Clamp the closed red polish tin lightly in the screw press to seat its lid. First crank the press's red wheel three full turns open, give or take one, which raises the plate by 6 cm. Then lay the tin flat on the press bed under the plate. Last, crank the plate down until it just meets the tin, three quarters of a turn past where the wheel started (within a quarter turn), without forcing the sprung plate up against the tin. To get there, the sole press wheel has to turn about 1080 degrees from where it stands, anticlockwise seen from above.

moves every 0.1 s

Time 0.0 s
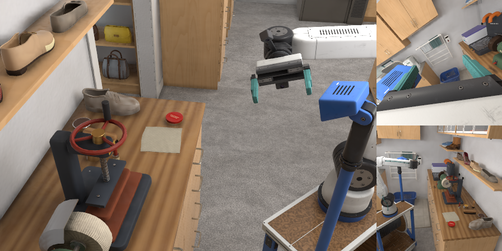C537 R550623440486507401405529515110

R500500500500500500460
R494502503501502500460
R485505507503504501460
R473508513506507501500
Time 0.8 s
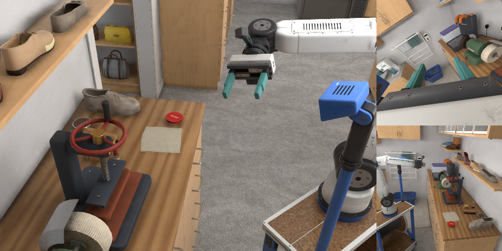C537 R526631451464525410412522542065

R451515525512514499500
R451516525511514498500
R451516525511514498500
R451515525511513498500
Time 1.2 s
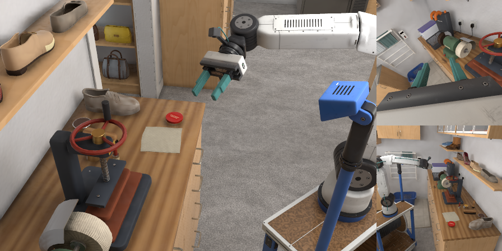C537 R504638462448540425423515561050

R452514525510513497500
R452515526509514497500
R452515526509514497500
R452515526509513496500
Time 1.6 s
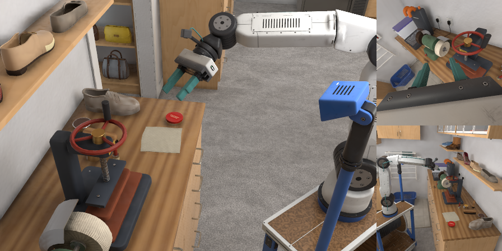C537 R483644474437553442437509577050

R452514526509513495500
R453514525508513494500
R453515525508513494500
R456514524507512495500
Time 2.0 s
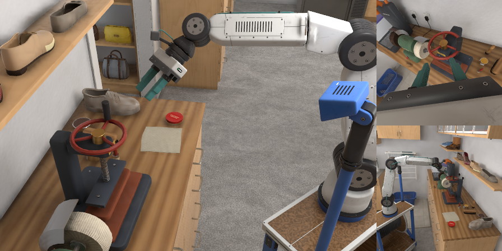C537 R462651485434564462453503588050

R460512522506511496500
R469509517504509496500
R480506511503506497500
R489503506502504499500
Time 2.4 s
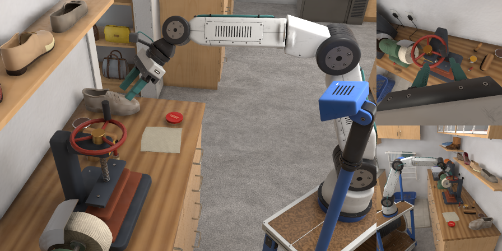C537 R450654491433570473463500593050

R495501502
hold
R500500500
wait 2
R495505499
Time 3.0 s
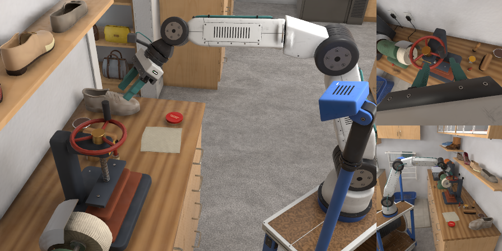C537 R449654492433569474464500593050

R488511498
R481517496
R479518495
R478519495
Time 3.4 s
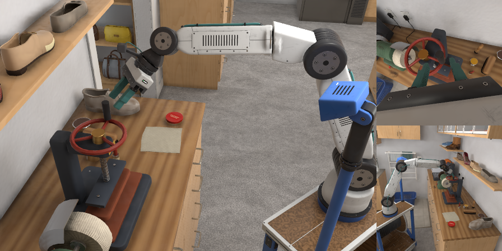C537 R441662490433570474464500593050

R480517495500500500500
R486513496
R491507497500500500469
R495503498
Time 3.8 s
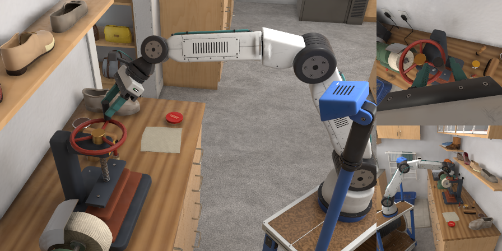C537 R435667488433570474464500593050

R497503499
hold
hold
hold
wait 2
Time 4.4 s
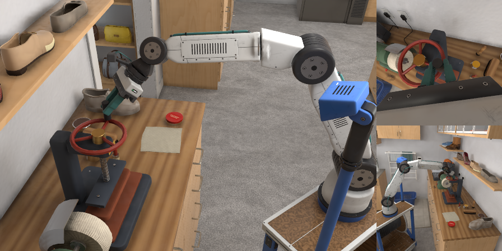C537 R435667488433570474464500593021

R486500501
R471500501
R457501492
R451501480
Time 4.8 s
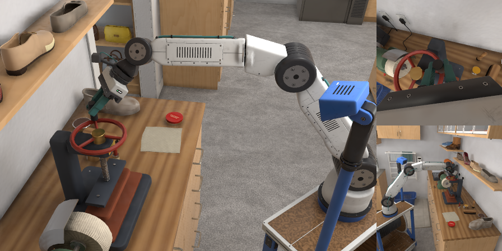C537 R421667486434570474463500593022

R454501466500500500507
R463501457
R476501450
R489501445
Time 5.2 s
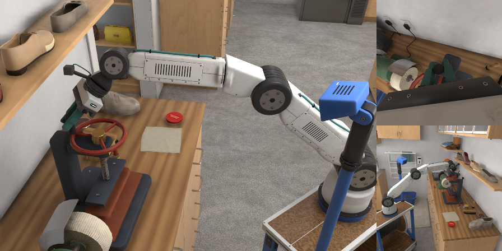C537 R409667468433570474463499593021

R509501446
R526501452
R543500465
R553500481500501500500
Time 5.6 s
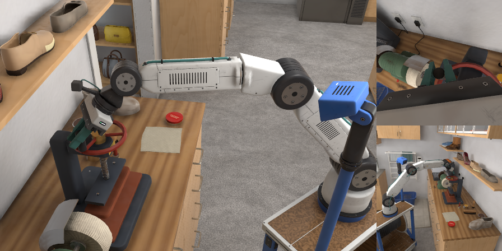C537 R422668450433570474463500593021

R557500500
R556499515
R549499530
R541499541
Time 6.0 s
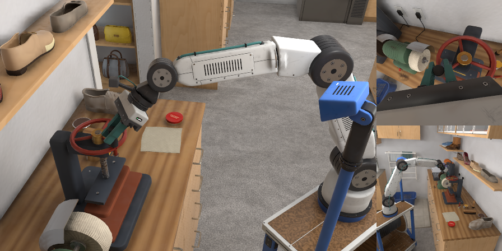C537 R443668458433570474464500593022

R529499550
R516499555
R496499555
R478499551
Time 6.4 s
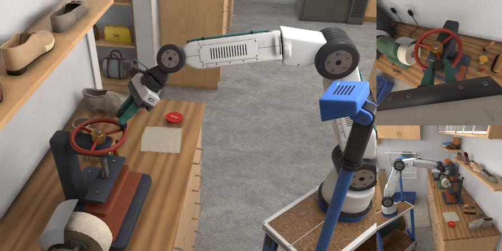C537 R446668480433570473463500593022

R460500539
R450500525
R445500507
R444500491
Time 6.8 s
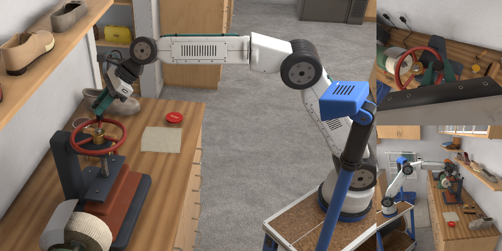C537 R425667488434570474463500593022

R449501474
R457501463
R469501452
R481501446
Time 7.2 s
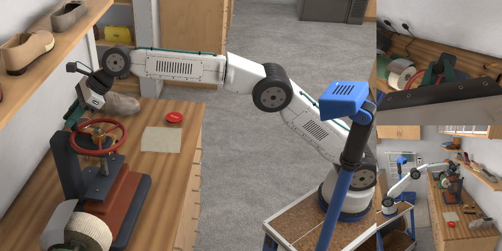C537 R409667471433570474464500593021

R499500444
R517500447
R535500457
R549500471
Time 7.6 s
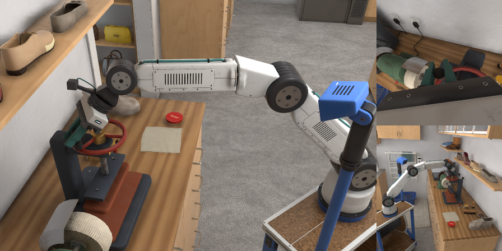C537 R418668451433570474464500593021

R556500490
R557499506
R553499523
R546499535
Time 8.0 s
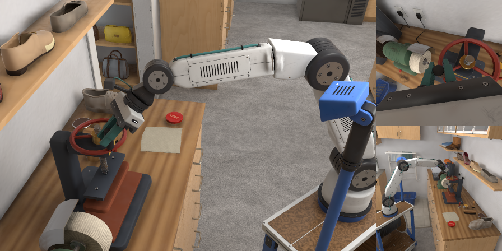C537 R441668456433570474464500593022

R535499546
R523499552
R506499556
R488499555
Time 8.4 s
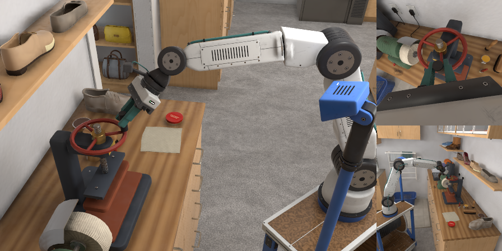C537 R447668477433570473463500593022

R469499547
R455500534
R446500515
R444500499
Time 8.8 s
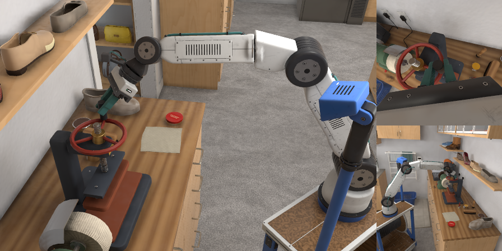C537 R428667488434570474464500593022

R447500482
R452501469
R462501457
R474501449
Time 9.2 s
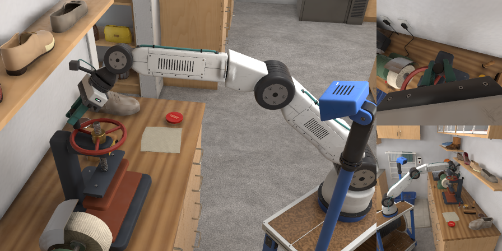C537 R410667474434570474464500593022

R490500444
R507500444
R527500451
R543500462
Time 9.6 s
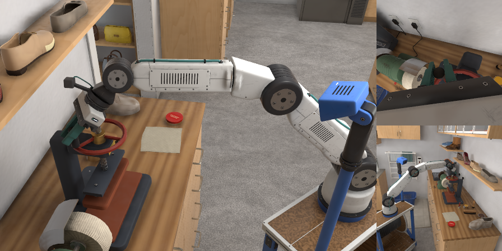C537 R416667453433570474464500593021

R553500480
R557500497
R556499515
R551499528
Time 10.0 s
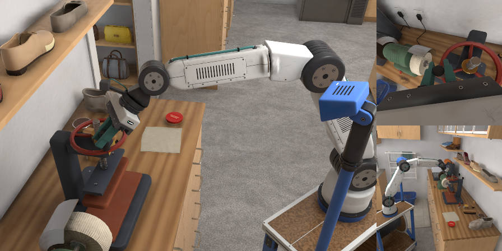C537 R438668454433570474464500593022

R541499541
R530499549
R514499554
R498499556
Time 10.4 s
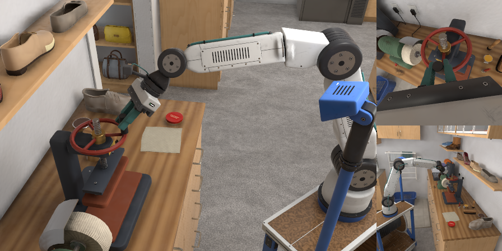C537 R448668474434570473463500593022

R480499550
R467500539
R468500523
R476500512500501500523
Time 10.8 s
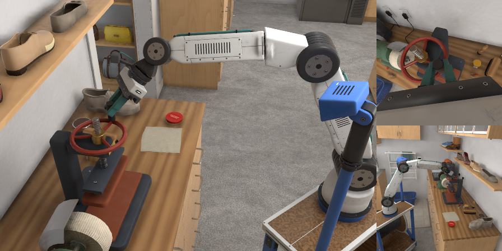C537 R436667487434570474463500593022

R485500505
R490500503
R495500502
hold
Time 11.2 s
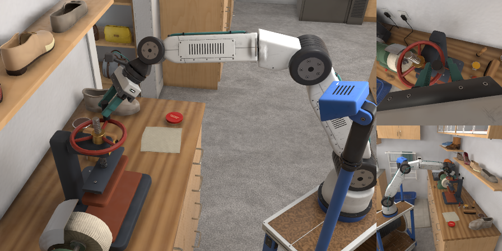C537 R433667489433570474463500593044

hold
R500500500500501500500
hold
hold
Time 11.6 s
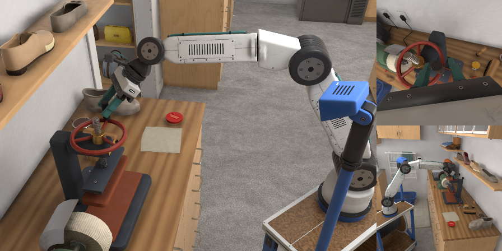C537 R433668489433570474464500593044

R509497504500501501500
R519495509499503502500
R528500520499505502500
R532510530499506503500
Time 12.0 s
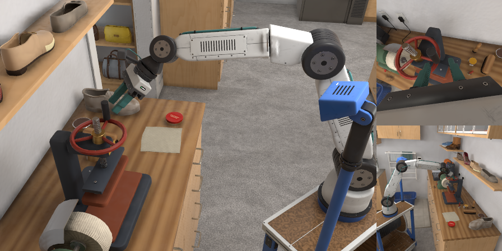C537 R442668495430568477469500595044

R530517536499506504500
R526524539499506504500
R522531540499507503500
R520532540499507503500
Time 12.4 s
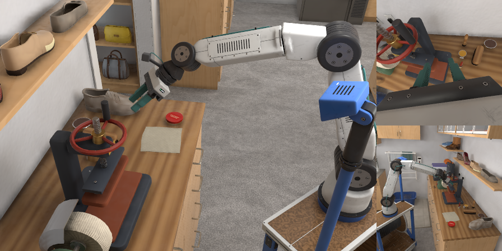C537 R453679512424563483479500598044

R519532540500507504500
R520532541500508504500
R520532541500508504500
R520531541500509504500
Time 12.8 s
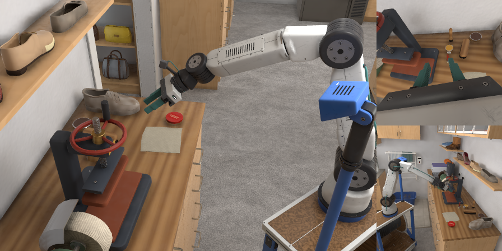C537 R461693530419558492490500600044

R520531540500509504500
R520531541500509504540
R520531541500510504540
R521531541500510505540
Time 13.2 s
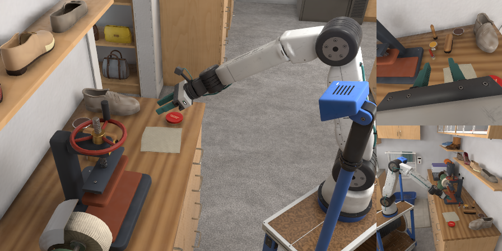C537 R470707548415552504505500600044

R521530541501509505540
R521530542501510505540
R521530542501510504518
R521530542501510504500
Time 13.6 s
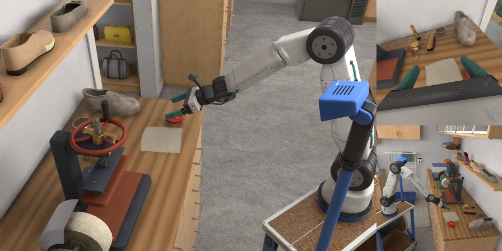C537 R479720567413546516519500598102

R521530541501510505500
R521529541502510505500
R521527539502510504500
R518524533502509503500
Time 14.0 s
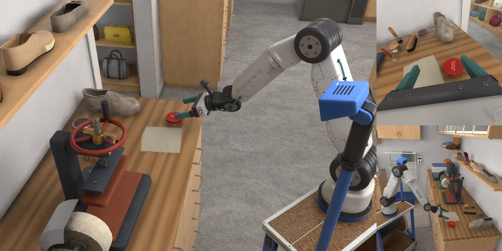C537 R488733584413540530533500594102

R513518524501507503500
R508512516501504502500
R505505509
R502502503500501500500
